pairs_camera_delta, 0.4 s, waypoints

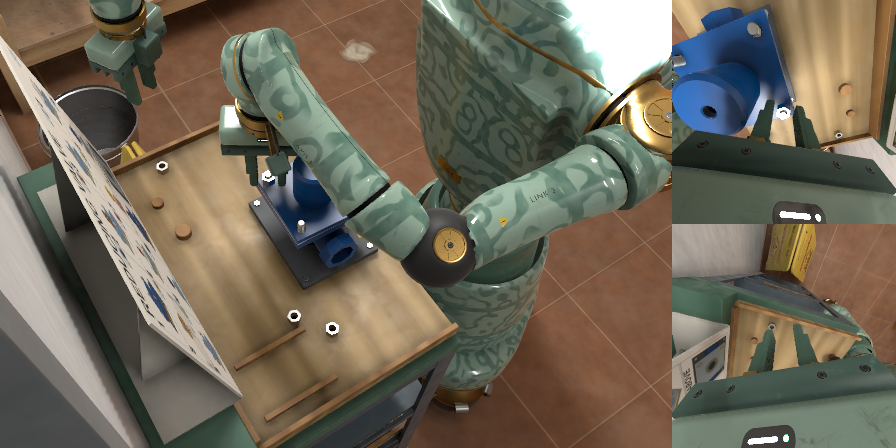R -287 -200 1001, -4 52 85, 45 -75 48, 27. L -95 -67 948, -5 54 84, -100 0 -5, 27. Base. Camera 898, 4 -53 -84

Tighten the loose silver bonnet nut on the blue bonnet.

R: position x=+0 y=+0 z=+0 | L: position x=+1 y=+0 z=+0 rotation rx=+1.9 ry=-23.6 rz=-37.2 | base forward=+0 left=+0 turn_left=+0.0
